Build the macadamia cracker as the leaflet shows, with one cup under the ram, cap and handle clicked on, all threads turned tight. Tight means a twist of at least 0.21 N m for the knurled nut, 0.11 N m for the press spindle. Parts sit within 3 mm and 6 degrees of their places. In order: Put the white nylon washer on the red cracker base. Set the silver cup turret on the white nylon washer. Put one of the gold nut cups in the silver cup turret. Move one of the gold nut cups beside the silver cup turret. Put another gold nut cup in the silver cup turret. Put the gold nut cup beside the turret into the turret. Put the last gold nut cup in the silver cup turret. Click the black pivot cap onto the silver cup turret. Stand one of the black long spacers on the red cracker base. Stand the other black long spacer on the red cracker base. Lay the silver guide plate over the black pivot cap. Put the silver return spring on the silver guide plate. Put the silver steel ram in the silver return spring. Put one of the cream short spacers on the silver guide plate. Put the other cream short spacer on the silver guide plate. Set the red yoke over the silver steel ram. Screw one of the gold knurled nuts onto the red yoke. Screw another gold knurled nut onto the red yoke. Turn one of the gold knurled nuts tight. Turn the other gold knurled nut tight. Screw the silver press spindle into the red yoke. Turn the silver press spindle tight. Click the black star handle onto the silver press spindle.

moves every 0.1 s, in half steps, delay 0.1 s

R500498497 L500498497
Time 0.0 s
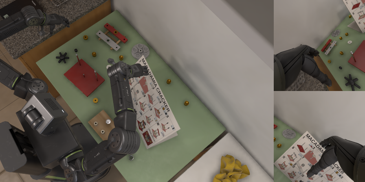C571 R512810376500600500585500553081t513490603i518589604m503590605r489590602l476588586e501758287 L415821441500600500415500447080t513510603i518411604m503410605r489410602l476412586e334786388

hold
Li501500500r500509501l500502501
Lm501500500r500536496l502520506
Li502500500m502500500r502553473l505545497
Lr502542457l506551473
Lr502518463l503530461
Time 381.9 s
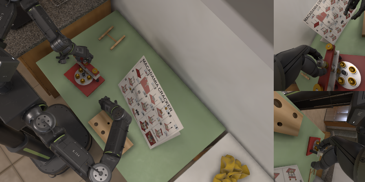C571 R481851354515571569401511510045t513511604i520567606m505568606r492534555l482532550e476793257 L446843408498600499402498481031t513482604i520438606m506439605r491466554l482467547e374771456

L502496499503384498500i500501499r500500501l501501502e600432417
L498496501504426499500
Lr500500501l500500501
Ll500500501
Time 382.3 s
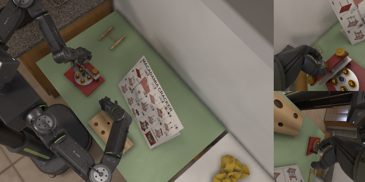C571 R482851354515571569401511510045t513511604i520567606m505568606r492534555l482532550e475793257 L447843408500600499429500430030t513482604i520440605m505439605r491466555l482468549e388763445

hold
hold
L498500501500504500500t500497500i500502500m500503500e501490494
L498498504500508500500t500495500i500504500m500504500e495484496
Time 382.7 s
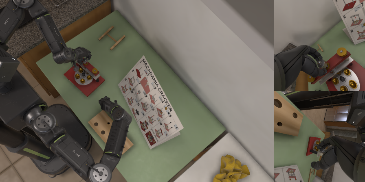C571 R481851354515571569401511510045t513511604i520567606m505568606r492534555l482532550e475793257 L447843408500600500431500428030t513482604i520440605m505439605r491466555l482468550e389762444

L496498505500520500500m500504500e485486504
L495498504500532500500t500501500i500503500m500504500
L495500504500546500500i500503500m500504500
L497500502500560500500i500499500m500505500e458496524
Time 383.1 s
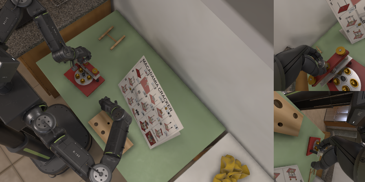C571 R481851354515571569401511510045t513511604i520567606m505568606r492534555l482532550e475793257 L447843409500600500423500437024t513481605i520443605m505444605r491466555l482468550e388760444

L496498501500568500500t500494499i500501500m500501499
L496498498499572498500t500485497i499505499m500504498r500500498l500499499
L496498498499572498500t501478493i499510497m499508496l501500498
L497498500499572498500t500483495m499508497r500500497l501499498
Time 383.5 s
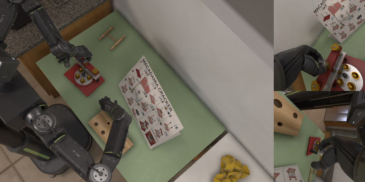C571 R481851354515571569401511510045t513511604i520567606m505568606r492534555l482532550e475793257 L447843409499600500405499469021t514478604i520442605m505446605r491466554l482467549e380759448

L497498500500572500500l501499498e462500516
L498498497500572500500t497482495i499512497m501508497r500500498l501500498e468506517
L496498495500574500500t496482494r500500498l500500498e474506515
L496498495499570498500t493482494i498513496m501506497r500500498l500500498e483502508
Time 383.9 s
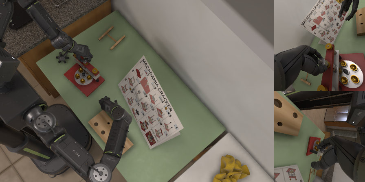C571 R481851354515571569401511510045t513511604i520567606m505568606r492534555l482532550e475793257 L447843410499600501400499509018t518476604i520442605m504449604r491466552l483467546e374760452

L497498492499552498500i498514496r500500498l500500498
hold
Lt502487495i500516495m500503498r500499498l500499498
Lt503485495i500518495m500505498
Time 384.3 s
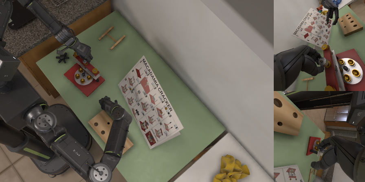C571 R481851354515571569401511510045t513511604i520567606m505568606r492534555l482532550e475793257 L447843410500600500406500535013t509472603i518442605m505451603r492466549l482467544e371759453

Lt505486496
Lt505485495m500503499r500499499l500499499
L492496489t503492498i499508498m500501500e501508504
Lt500499500i500499500m500499500r500500501l500500501e498512507
L492494489t500501500i500499500m500498500r500501501l500501501
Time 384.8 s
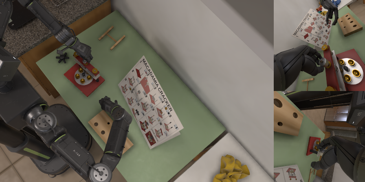C571 R481851354515571569401511510045t513511604i520567606m505568606r492534555l482532550e475793257 L447843410500600500407500535013t509473603i519442605m504452603r492465548l482465542e371760453

L492492489i500499500m500498500e494514509
L491478492t501502500i500499500m500497500e486510511
L486458498498502501500t501502499i500498499m501498499e470508513
L469452519498504501500t502510500i500492499m501489499r500500502l501501502e445504517
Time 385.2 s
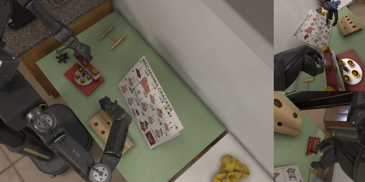C571 R481851354515571569401511510045t513511604i520567606m505568606r492534555l482532550e475793257 L447841410500600500407500536020t509475603i519439606m504447605r492466549l481466544e370762454

L442462546500506500500t503516501i500487500m502481499r500502503l501501503
L419482572500506500500t502520501i500484500m501478501r500501505
L404500585500508500500t502519501i500486500m500482501e364556533
L398518588498508501500i500490500r500499503l500500501
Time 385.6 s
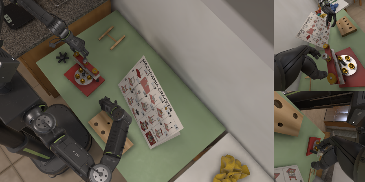C571 R481851354515571569401511510045t513511604i520567606m505568606r492534555l482532550e475793257 L438835417501600500408501539056t511493604i520424605m506426604r492467553l482467546e358763457

L396536582498512501500i500497500l500500501
L395556567500514503500l500500501e375586504
L396572552500516503500t500501500m500499500r500500501l500500501
L400588534500514503500l500500501
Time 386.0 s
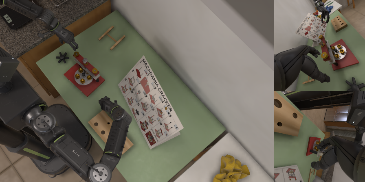C571 R481851354515571569401511510045t513511604i520567606m505568606r492534555l482532550e475793257 L422841430501600500411501545071t512503604i520418605m505419605r492466555l482467548e335775461

L411600515501512502500l500500501e426568486
L431610502501508502500l500500501e453560491
Re503500500 L458616497l500500501e488556497
L479608499501502502500l500500501e512548503
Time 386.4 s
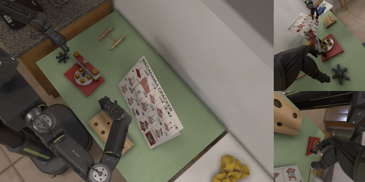C571 R481851354515571569401511510045t513511604i520567606m505568606r492534555l482532550e476793257 L409857432501600499414501550072t512503604i520418605m505419605r492466555l482467549e322787459

L492594499e526534508
L496574498e523524507
L496550498
L498530497
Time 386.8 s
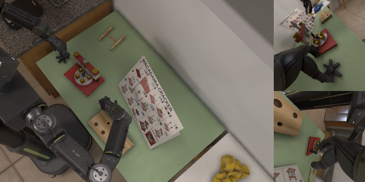C571 R481851354515571569401511510045t513511604i520567606m505568606r492534555l482532550e476793257 L407873432500600500414500551072t512503604i520418605m505419605r492466555l482467549e324793459

hold
hold
hold
hold
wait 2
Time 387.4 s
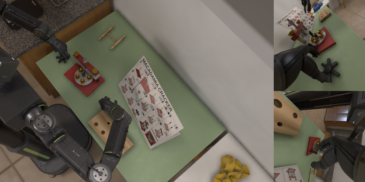C571 R481851354515571569401511510045t513511604i520567606m505568606r492534555l482532550e476793257 L407875432500600500414500551072t512503604i520418605m505419605r492466555l482467549e325795460

L500500500
hold
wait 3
L499512498t500495500i500505500m500506500
L500526497
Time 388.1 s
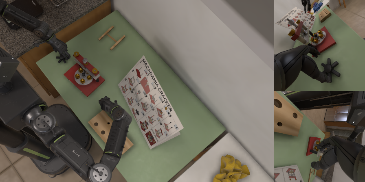C571 R481851354515571569401511510045t513511604i520567606m505568606r492534555l482532550e476793257 L407875432500600500414500551071t512503605i520419605m505419605r492466555l482467549e326795460

L500538497t500495500i500505500m500505500
L499542498t500496500i500505500m500505500
L499540498t500495500i500505500m500505500
L498534497i500505500m500505500
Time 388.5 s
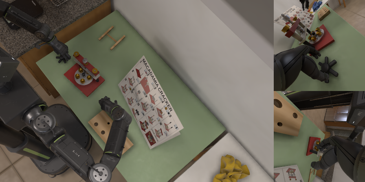C571 R481851354515571569401511510045t513511604i520567606m505568606r492534555l482532550e476793257 L408881432500600500414500551057t512496605i519426605m505426605r492466555l482467549e328797460

L497524500t500496500i500505500m500505500e504518499
L497516500t500496500i500505500m500505500e502514499
Lt500496500i500505500m500505500e499510498
Lt500496500i500505500m500505500
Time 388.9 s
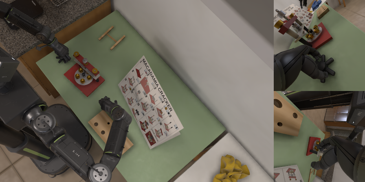C571 R481851354515571569401511510045t513511604i520567606m505568606r492534555l482532550e476793257 L407885432500600500414500551047t512492605i519432605m505433605r492466555l482467549e329799460

Lt500496500i501505500m500499500
Lt500501500i501505500
Li500505500
Lt501493500i499502500m500504500
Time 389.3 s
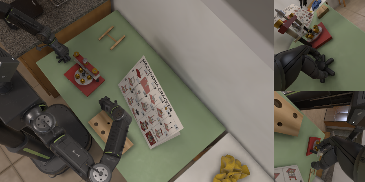C571 R481851354515571569401511510045t513511604i520567606m505568606r492534555l482532550e476793257 L407886432500600500414500551046t512492605i520435606m505433605r492466555l482467549e329800460

L499500498t501485499i499504499m500508499r500500498l501500498
Lt502479497i499506499m500510498
Li500508498r500500497
Lt501481497i500510498m499510498l500500498
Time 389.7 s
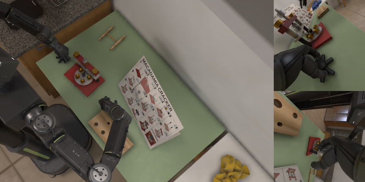C571 R481851354515571569401511510045t513511604i520567606m505568606r492534555l482532550e476793257 L407886432500600500414500551039t513488604i519436605m506436605r492466554l482467548e329800460

Lt500486498r500500498
Lt500488498i501508499m499508498r500500498l500500498
Lr500500498l501499498
Li501507499r500500498
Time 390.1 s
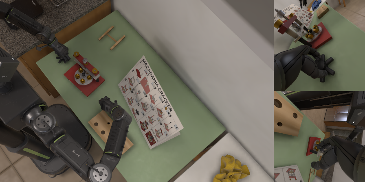C571 R481851354515571569401511510045t513511604i520567606m505568606r492534555l482532550e476793257 L407886432500600500414500551038t513488604i519438605m506436605r492466551l482467546e329800460

L499488498m499507499r500500498l500499498
L499466498
L499432498
L497398500500498500500r500499499l500499499
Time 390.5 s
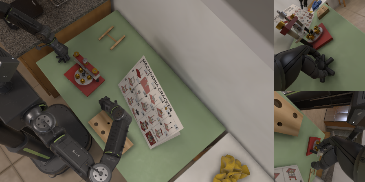C571 R481851354515571569401511510045t513511604i520567606m505568606r492534555l482532550e476793257 L408883432500600500414500551039t513488604i519438605m506437605r492466549l482466543e329799460

L499370498t501485498
L502354499500498500500t501483498i500507499m498508498
L514352495498496501500t501481497i500508499m498509497r499499499
L537360489498492501500i500509498m498510497
